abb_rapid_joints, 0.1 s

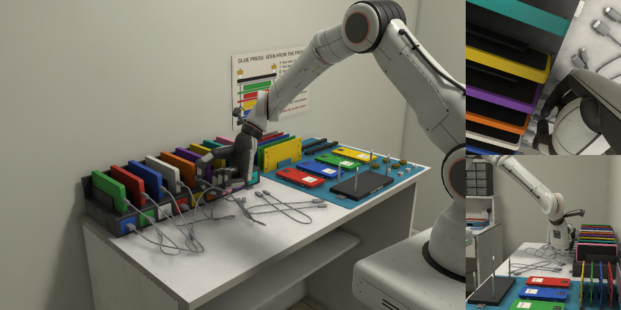R joints 0 44 86 30 68 53, 717 220 92, 13 96 -24, -10 -22 -97, 0, tips 24 52 155, 26 80 157, 9 64 89, -14 61 80, -32 59 73. Torso joints 518. Base. Camera -288 748 572, 79 -51 -34, -55 -84 -2
MoveAbsJ [-0.5,43.5,85.8,29.5,68.4,52.5], vmax, fine, tool0;
g_MoveTo 0.0;
Set_thumb [24.0,51.9,154.5];
Set_index [26.0,80.0,156.9];
Set_middle [9.4,63.9,89.5];
Set_ring [-14.2,61.2,79.8];
Set_little [-31.6,59.5,72.5];
Set_torso [518.4];
Set_base [0.0,0.0,0.0];

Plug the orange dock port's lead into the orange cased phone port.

MoveAbsJ [-0.6,44.0,85.1,29.4,68.5,52.8], vmax, fine, tool0;
g_MoveTo 0.3;
Set_thumb [25.6,57.5,152.6];
Set_index [27.1,74.1,153.9];
Set_middle [9.4,63.9,89.4];
Set_ring [-14.3,61.3,79.5];
Set_little [-30.3,58.7,73.4];
Set_base [0.1,0.0,0.0];
